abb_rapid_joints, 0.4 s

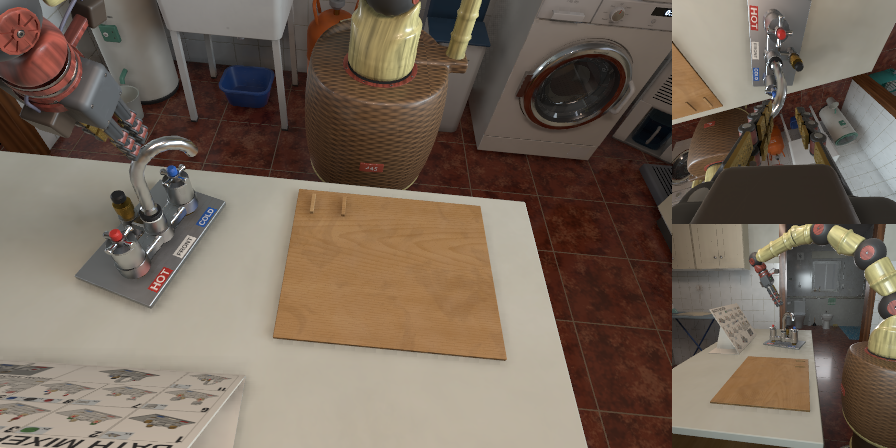R joints 30 32 18 57 -20 95 -17, 535 -395 297, -48 -13 -87, -13 -97 22, 36. Torso joints 205. Camera 952 -96 686, -60 1 -80, -5 100 5
MoveAbsJ [29.5,31.8,17.8,56.8,-20.4,94.8,-16.7], vmax, fine, tool0;
g_MoveTo 36.0;
Set_torso [204.9];

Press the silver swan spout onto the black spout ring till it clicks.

MoveAbsJ [39.2,17.5,23.9,67.8,-3.3,74.8,3.8], vmax, fine, tool0;
